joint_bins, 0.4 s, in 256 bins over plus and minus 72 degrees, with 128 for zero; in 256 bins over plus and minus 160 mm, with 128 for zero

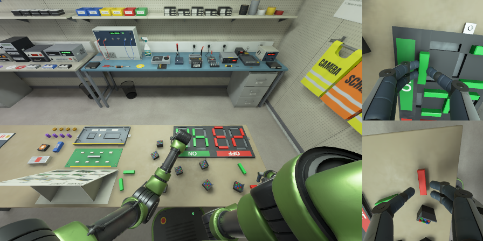R joints 83 -16 124 38 -93 115, 186 -504 841, 0 0 -100, -98 18 0, 30, tips 0 -25 146, 12 23 146, -12 23 147. L joints -40 18 85 -19 -68 -149, 528 -109 834, -1 0 -100, 98 -19 0, 13, tips 0 16 144, 12 -14 147, -12 -14 147. Torso joints 624. Base. Camera 108 -16 1626, 64 -12 -76, -19 -98 0

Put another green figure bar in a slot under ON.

128 127 121 128 134 123 40 128 133 128 128 124 128 128 123 128 128 128 123 128 132 130 0 128 136 131 128 122 130 128 122 130 128 128 128 128
